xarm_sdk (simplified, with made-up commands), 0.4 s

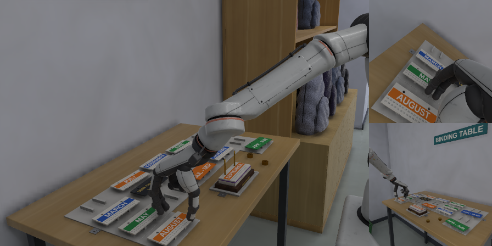R 565 340 51, 0 1 -100, 100 -5 0, 64, tips 21 23 177, 34 109 178, 9 109 178, -14 57 94, -31 56 85. Base. Camera 137 1026 542, 47 -83 -30, -88 -48 -5
arm.set_servo_cartesian([564.7, 340.1, 50.8, -179.9, -0.4, 87.0])
arm.set_gripper_position(401)
arm.move_thumb(20.9, 23.4, 176.7)
arm.move_index(34.2, 109.2, 178.3)
arm.move_middle(8.9, 108.7, 177.9)
arm.move_ring(-13.9, 57.2, 93.8)
arm.move_little(-30.5, 55.7, 85.0)
base.move(0.0, 0.0, 0.0)

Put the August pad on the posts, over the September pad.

arm.set_servo_cartesian([564.0, 339.4, 48.8, -180.0, -0.4, 87.0])
arm.set_gripper_position(403)
arm.move_thumb(21.0, 23.2, 176.7)
arm.move_index(34.2, 108.9, 178.3)
arm.move_middle(8.9, 108.1, 177.8)
arm.move_ring(-13.9, 57.2, 93.2)
arm.move_little(-30.2, 55.6, 84.5)
base.move(0.0, 0.1, 0.0)
